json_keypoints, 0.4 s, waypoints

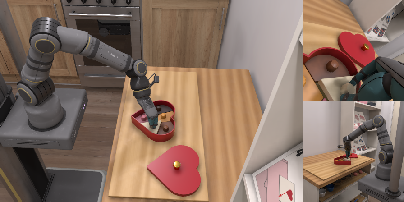R 483 -44 57, 0 1 -100, 46 -89 0, 7, tips 14 26 105, 13 55 105, 5 38 53. Base. Camera 527 -765 860, -4 72 -69, 100 6 0
{"arm": {"points": [482.4, -45.2, 176.5, 476.4, -32.2, 56.6, 488.9, -56.5, 56.5], "thumb": [13.6, 26.4, 104.7], "index": [13.1, 54.7, 105.1], "middle": [5.4, 37.8, 53.1]}, "base": [0.0, 0.0, 0.000]}

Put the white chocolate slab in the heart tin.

{"arm": {"points": [482.1, -44.3, 162.0, 477.9, -34.7, 42.0, 486.9, -52.5, 41.9], "thumb": [14.6, 36.5, 102.1], "index": [13.9, 44.0, 102.3], "middle": [5.4, 37.9, 53.0]}, "base": [-0.1, 0.0, 0.000]}
